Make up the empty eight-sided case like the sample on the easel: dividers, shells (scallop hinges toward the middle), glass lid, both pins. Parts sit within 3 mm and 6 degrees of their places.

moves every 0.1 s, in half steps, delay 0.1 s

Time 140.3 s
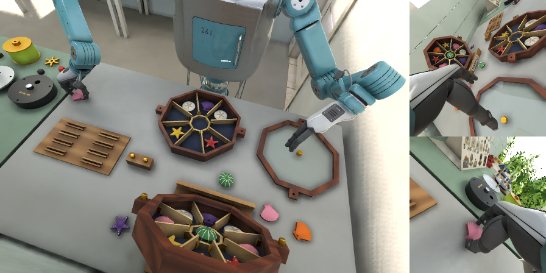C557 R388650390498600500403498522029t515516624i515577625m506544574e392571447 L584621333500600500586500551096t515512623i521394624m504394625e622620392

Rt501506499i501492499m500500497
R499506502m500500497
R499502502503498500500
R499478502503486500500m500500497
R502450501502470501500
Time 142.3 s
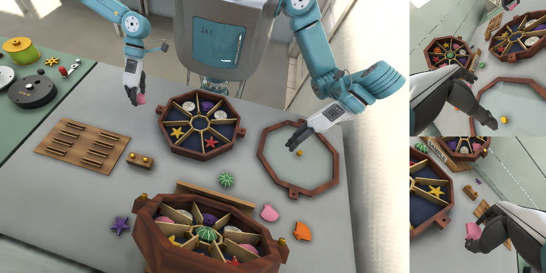C557 R458633374498600501489500401029t516517624i515576625m506545564e401560428 L584621333500600500586500551096t515512623i521394624m504394625e622620392

R616500469500436497500
R616500469502436497500
R616500469502436497500e559486435
R617498468500436497500e569484435
R617498468500434497500e577482438
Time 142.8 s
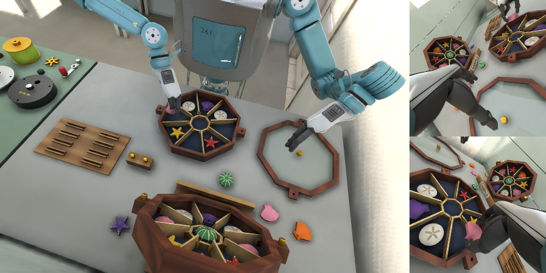C557 R489633366498600501547502412029t516517624i515576625m506545564e417556410 L584621332500600500586500551096t515512623i521394624m504394625e622620392

R617500468500434497500e591482439
R616500469500436497500e595490444
R610504470500438497500e586520449
R600510470500442497500e571556456
R570524480500452497500e546572469
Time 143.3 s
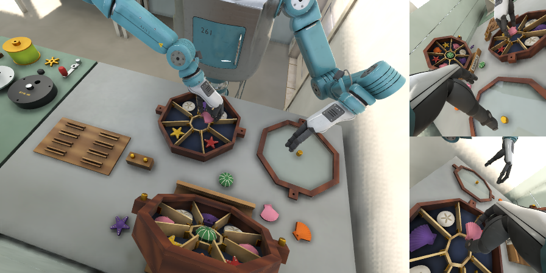C557 R519634359499600501588502453029t516517624i515576625m506545564e440559396 L585621333500600500586500551096t515512623i521394624m504394625e622620392

R537532490500464497500e526564482
R514522498497480498500e510538493
R503508500e501514498
Re500502500
hold
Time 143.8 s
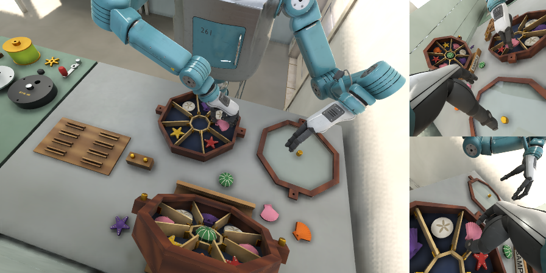C557 R526639357500600500596500473029t516517624i515576625m506545564e443568394 L584621333500600500586500551096t515512623i521394624m504394625e622620392

hold
R500516500
R499530502500498500500
R499534502
R497530500
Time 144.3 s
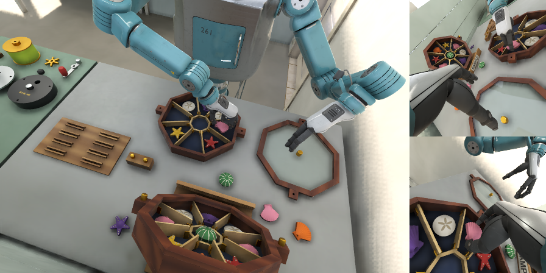C557 R526643357500600500597500474029t516517624i515576625m506545564e443571394 L584621332500600500586500551096t515512623i521394624m504394625e622620392

R499528502
R500524500
R500514500
R500506500
hold
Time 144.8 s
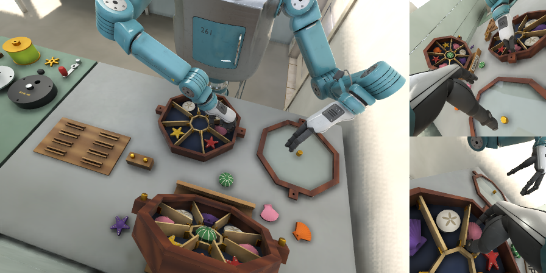C557 R526648357500600500597500474029t516517624i515576625m506545564e444574393 L584621333500600500586500551096t515512623i521394624m504394625e622620392

hold
Rt500503500i500497500
R497500500500500497500t500501500i500501500
R497496500497500488500t500499500e481506506
R497494500494500481500t500498500i500501500
R499492502494500475500t500498500i500501500
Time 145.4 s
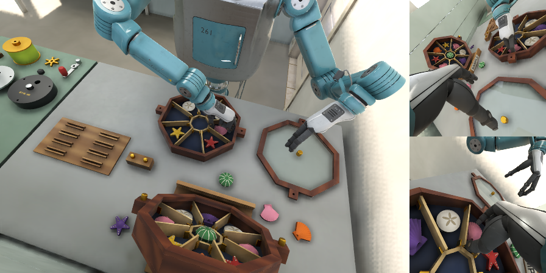C557 R526648357508600498596492474032t516515624i515578625m506545564e440576395 L584621333500600500586500551096t515512623i521394624m504394625e622620392

R502492501493500472500
R500494500492500471500i500502500m500499502
R500494500492500474500i500501500m500499503
R501496498492500477500
R504496498494500478500
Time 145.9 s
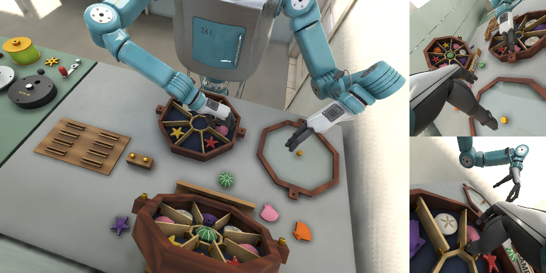C557 R527645357531595491591468476033t515513624i515580625m506544567e431588400 L584621333500600500586500551096t515512623i521394624m504394625e622620392

R504498498495500484500
R503500500497500490500
hold
hold
hold
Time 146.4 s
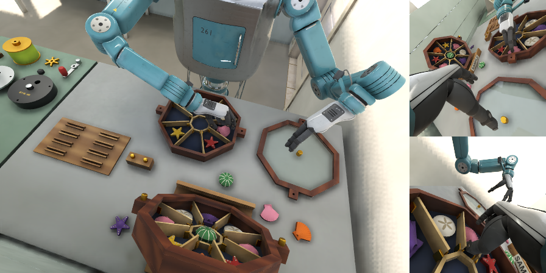C557 R528645357538592489589460476033t515513624i515580625m506544567e429594403 L584621333500600500586500551096t515512623i521394624m504394625e622620392

Lm500501500
Li498500500m500515500
Li496500500m500547485
Li495500500m501555465
Lm502541453
Li498500500m502517465
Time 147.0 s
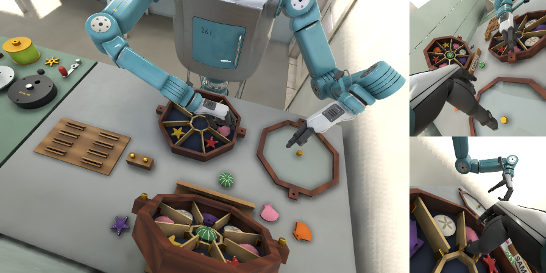C557 R528645357538592489589460476033t515514624i515580625m506544567e429594403 L584621333500600500586500551074t515512623i516395624m505452592e622620392

Lm501505483
Lm500501494
hold
R500486500 L500502487500496500500t500495501i500505501m500500499
R494458501e488464496 L500508467500490500500t500489501i500511501e509484492
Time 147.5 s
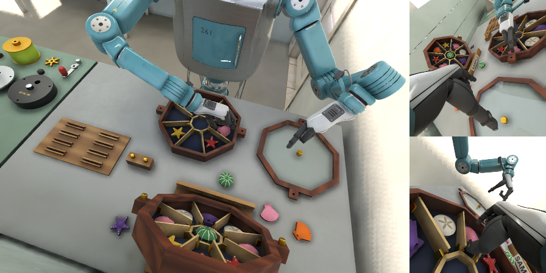C557 R528644357538592489589460476033t515514624i515580625m506544567e429593403 L584621332500600500586500552070t515511623i516396624m506456574e622620392

R474440505503508502500m500500502 L497514438500478500500t500488501i500512501e504478481
R444440511508516506500m500500505 L497518408500468500500t500487500i500513500
R417452517513522510500m500500505 L495522386500460500500t500488500i500513500
R393470522514524511500m500500504 L494526378500456500500t500496500i500502500
R384482525513524510500e429442564 L495526374497456500500t500490500i500510500m500500499
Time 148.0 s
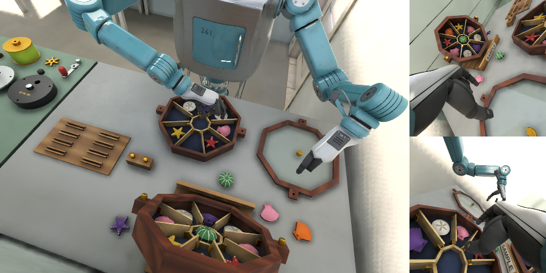C557 R511631360531595491586468461033t515514624i515580625m506544572e416573408 L584626307500600501567499574042t515493624i516415625m506456574e616614382

R380486527512524511500m500500502 L493526372497456500500t500498500i500503500m500501500
R384484525512524511500 L494528375498456499500t500496500i500504500
R388486523512522511500 L494530385497458498500t500492500i500508500m500500499
R388488523510522513500e453478580 L495532404497462498500t499500500i499500500m500499500
R385486523509524512500 L497540435496470499500t500501500
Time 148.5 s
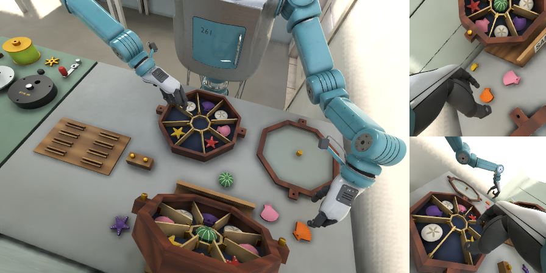C557 R480628367520598494578480440033t515514624i515580625m506544574e400564429 L583634277500600501535499594030t515485625i515423625m506456573e599601368

R384484525509524512500 L498538466496480499500t500502500m500500501
R382486527508524513500 L498524486498490499500i500498500
R379486524508524513500
R379486524508526513500e480502583
R385486523508524513500e487502570 L500502500
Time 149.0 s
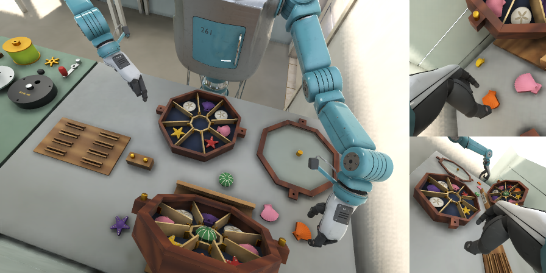C557 R447624373509600497563492423033t515514624i515580625m506544574e391564453 L582639273500600500527500596035t515487624i515419625m506456574e595599366

R394486521505522514500
R412490517504518511500
R440492513504512508500
R464496508502508504500
R478498503500506503500
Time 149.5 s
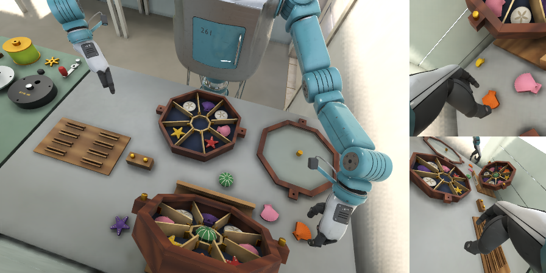C557 R427621378501600500552499415033t515514624i515580625m506544574e390567465 L583639273500600500527500596035t515487624i515419625m506456574e595599366

R486498502500504503500
R493498500
hold
hold
L500518500
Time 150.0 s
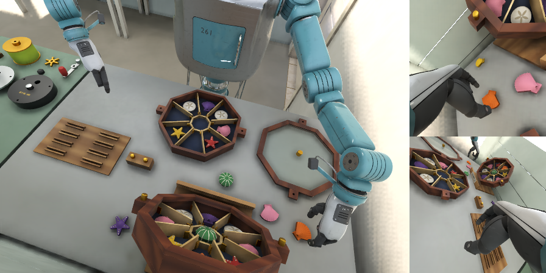C557 R425621378500600500550500414033t515514624i515580625m506544574e390567466 L583639273500600500527500596035t515487624i515419625m506456574e595599366

L500536500
L502544501
L502540501
L500534500500498500500
L500528500
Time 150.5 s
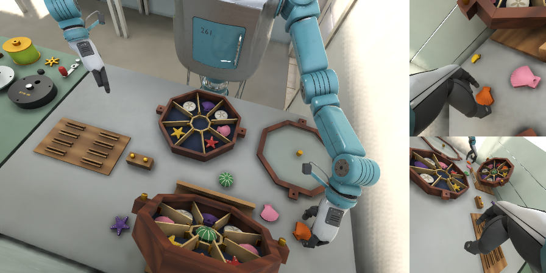C557 R425621378500600500550500414033t515514624i515580625m506544574e390567466 L583649273500600500526500597035t515487624i515419625m506456574e594602367

L500516500
hold
hold
Lt500495500i500505500
L500502500500500497500
R500500500 Lt500495500
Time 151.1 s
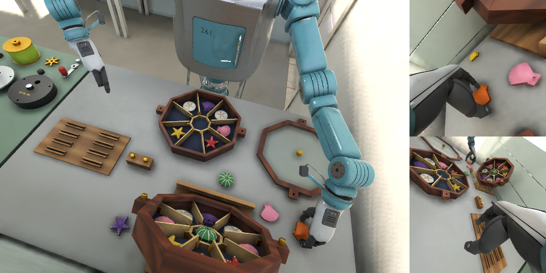C557 R425621378500600500550500414033t515514624i515580625m506544574e390567466 L583650273500600500526500597032t515486625i515420625m506456574e594602367

Lt500496500i500505500
Lt500496500i500505500
Lt500496500i500505500
L500504500t500495500i500505500
L500504500502500501500t500498500i500502500
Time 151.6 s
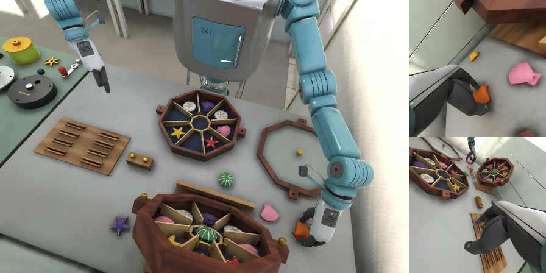C557 R425621378500600500551500414033t515514624i515580625m506544574e390567466 L583650273501600500526500597026t515482625i515425626m506456574e594602367

Lt500494499i501506499m500500498
Lt500493499i501507499m500500497
Lt500492499i501509499m500500497
Li501508499m500500497
Lm500500497
